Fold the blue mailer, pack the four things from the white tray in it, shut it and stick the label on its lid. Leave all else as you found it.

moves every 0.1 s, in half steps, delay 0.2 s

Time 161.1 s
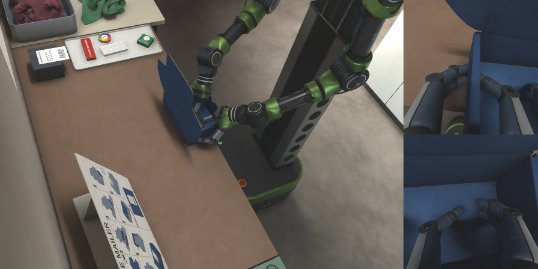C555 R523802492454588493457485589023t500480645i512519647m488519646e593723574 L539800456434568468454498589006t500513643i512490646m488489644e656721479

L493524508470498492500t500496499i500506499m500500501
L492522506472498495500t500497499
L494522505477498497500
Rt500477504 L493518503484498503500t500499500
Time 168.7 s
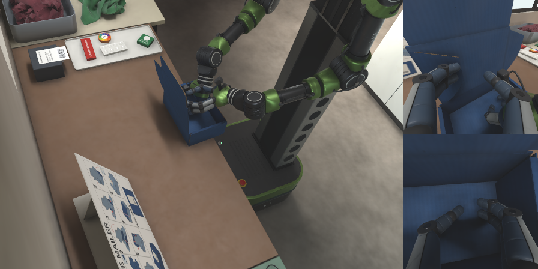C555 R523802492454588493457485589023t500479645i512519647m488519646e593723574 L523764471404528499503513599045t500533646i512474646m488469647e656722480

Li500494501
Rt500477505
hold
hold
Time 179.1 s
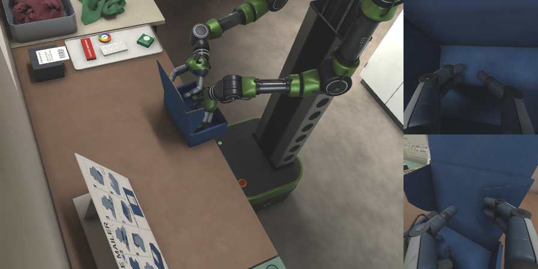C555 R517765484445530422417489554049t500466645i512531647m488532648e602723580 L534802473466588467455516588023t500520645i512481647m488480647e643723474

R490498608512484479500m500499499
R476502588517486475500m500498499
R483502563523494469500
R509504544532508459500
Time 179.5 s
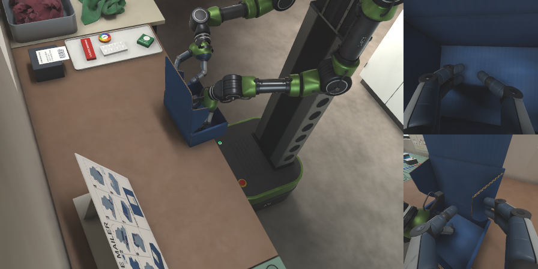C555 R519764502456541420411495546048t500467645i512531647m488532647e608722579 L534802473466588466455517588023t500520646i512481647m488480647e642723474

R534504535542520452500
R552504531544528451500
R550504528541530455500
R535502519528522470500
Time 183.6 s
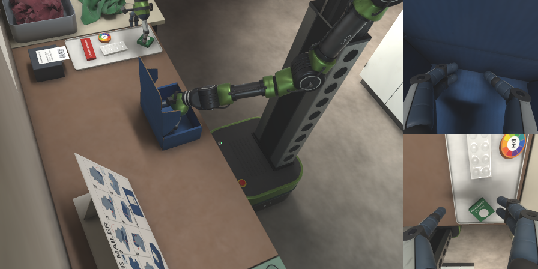C555 R472783575492600495454501589094t500444646i512555647m488555647e553713581 L499800467438568462448500585047t500533646i512469647m488469647e619721474

R505496498 L507494501
L507496501
hold
hold
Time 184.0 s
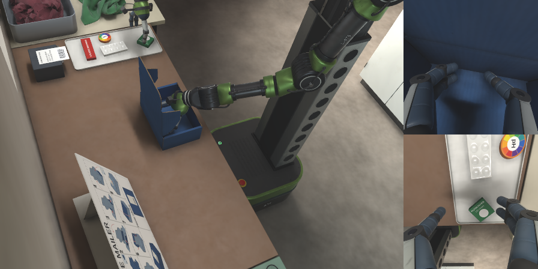C555 R472783575492600495454501589094t500444646i512555647m488555647e553714581 L499799467438568462448500585047t500533646i512469647m488469647e620721474

hold
L524490509t500507500i500492500m500492500
L544478519t500509500i500490500m500490500
L565460527502502499500t500508500
L572440533505502496500
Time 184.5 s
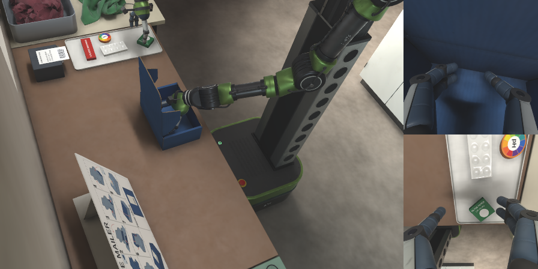C555 R472783575492600495454501589094t500444646i512555647m488555647e553714581 L501799468438568462448500585054t500536646i512465647m488465647e624722474

L574414532510500484500
L574396521514498474500
L580406472515490465500
L588430418510484465500
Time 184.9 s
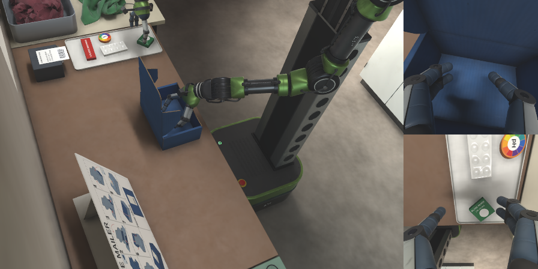C555 R472782575492600495454501589094t500444646i512555647m488555647e553714581 L510791473440571464449500586065t500542646i512459647m488459647e635723474

L596454379508480465500
L602466363508480470500
L606472361510482473500
L607474363510484478500
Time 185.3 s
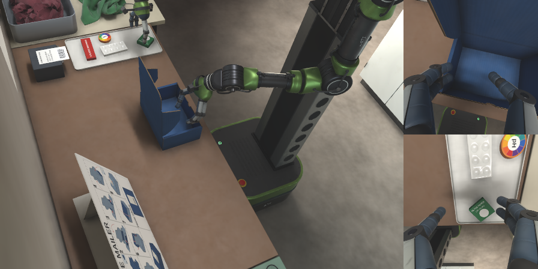C555 R472783575492600495454501589094t500444646i512555647m488555647e553714581 L524778465456583466443504582066t500542646i512459647m488459647e645723474

L611476368511486480500
L615478371511488482500
L617480372512490483500
L618480373513490485500
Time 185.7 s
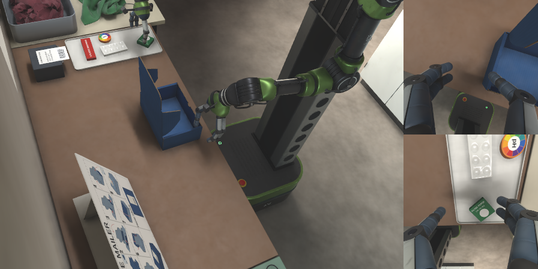C555 R472782574492600495454501589094t500444646i512555647m488555647e553714581 L541774443471590468437507577066t500542646i512459647m488459647e649723478

L618478373513492485500
L618476373514492487500
L620474373515494489500
L621472370516494493500
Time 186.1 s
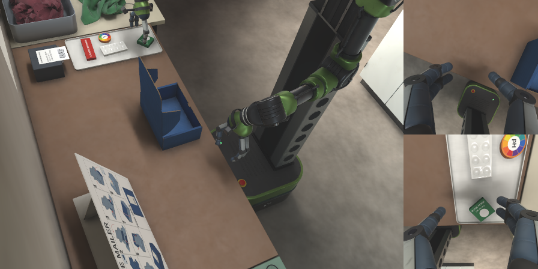C555 R472782575492600495454501589094t500444646i512555647m488555647e553714581 L563770420481595475433506574066t500542646i512459647m488459647e646723481

L623468365517494494500
L617466365517496494500
L586474399514498496500
L550486442
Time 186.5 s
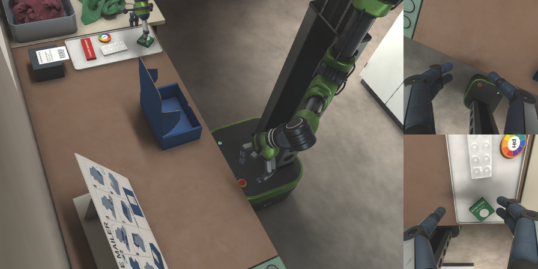C555 R472783575492600495454501589094t500444646i512555647m488555647e553714581 L579767402485597482431503572066t500542646i512459647m488459647e640723475

L520494477
hold
hold
hold
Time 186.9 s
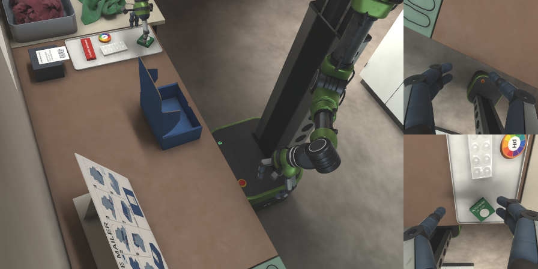C555 R472782574492600495454500589094t500444646i512555647m488555647e553714581 L590764390487598488430500572066t500542646i512459647m488459647e636723465

B504499500
B514495501
B527489502
B538484503
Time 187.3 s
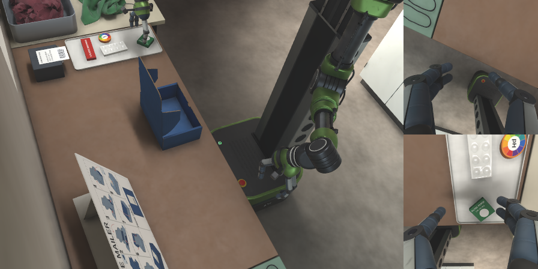C555 R471782574492600495454501589094t500444646i512555647m488555647e551714581 L590763390487598487430500572066t500542646i512459647m488459647e634723465

B543483504
B541484504
B532487503
B519492501
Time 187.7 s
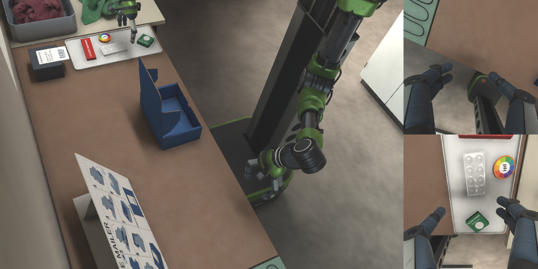C555 R457782572492600495453500588094t500444646i512555647m488555647e537713580 L576763389487598487430500571066t500542646i512459647m488459647e621723464

hold
hold
hold
hold
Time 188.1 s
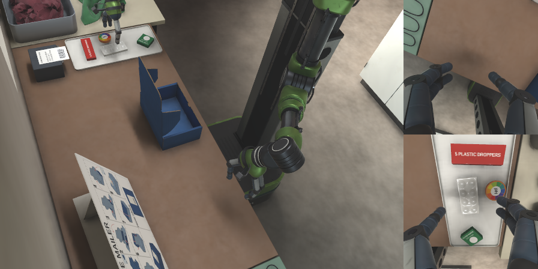C555 R445783571493600495453501588094t500444646i512555647m488555647e527714579 L565764388488598487429500571066t500542646i512459647m488459647e612723464

hold
hold
hold
hold
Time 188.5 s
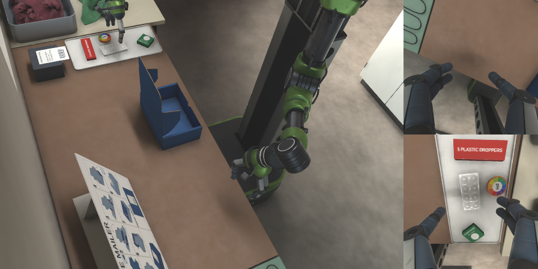C555 R447782571492600495453501588094t500444646i512555647m488555647e527713579 L568763388487598487429500571066t500542646i512459647m488459647e612723464

hold
hold
hold
hold
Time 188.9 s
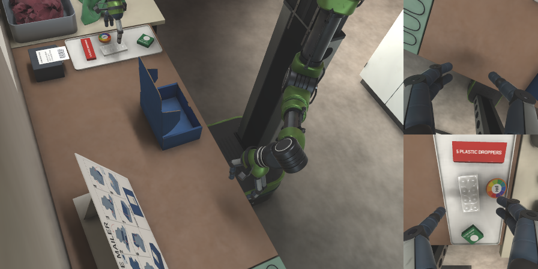C555 R446782571492600495453501588094t500444646i512555647m488555647e527714579 L567763388487598487429500571066t500542646i512459647m488459647e612723464

hold
R501516497
R502532495499500503500
R503546492
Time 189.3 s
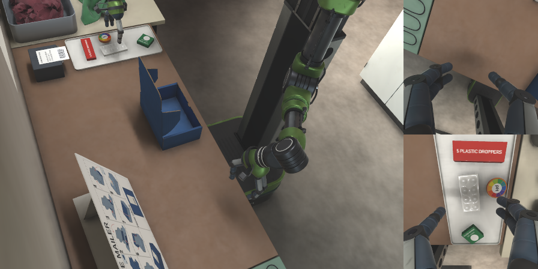C555 R446783571492600495453501588094t500444646i512555647m488555647e527714579 L567764388487598487429500571066t500542646i512459647m488459647e612723464

R503546492
R502534495
hold
hold
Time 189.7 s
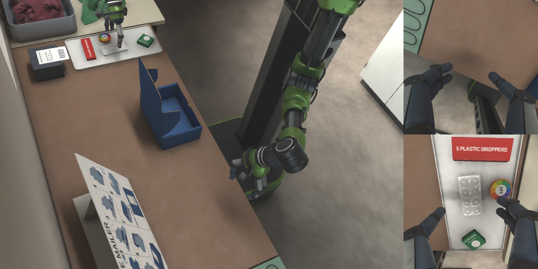C555 R446789570491599495453500588094t500444646i512555647m488555647e526713578 L567763388487598487429500571066t500542646i512459647m488459647e612723464

hold
hold
hold
hold
R503498501
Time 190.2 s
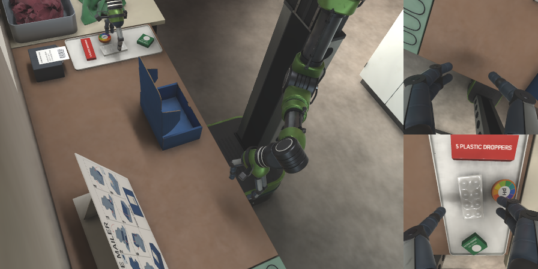C555 R446791570491599495453500588094t500444646i512555647m488555647e526713578 L567763388487598487429500571066t500542646i512459647m488459647e612723464

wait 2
R503522497t500504500i500496500m500496500
R503544492t500505500m500495500
R503560492t500505500i500496500m500495500
R502556495t500505500i500495500m500495500
R501540497t500505500i500495500m500495500
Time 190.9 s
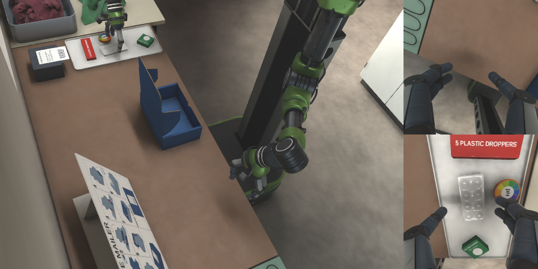C555 R446795569491599495453501588087t500448646i512552647m488551647e525712578 L567764388487598487429500571066t500542646i512459647m488459647e612723464

R504524498t500505500i500495500m500495500
R503510501t500505500i500495500m500495500
Rt500505500i500495500m500495500
Rt500505500i500495500m500495500
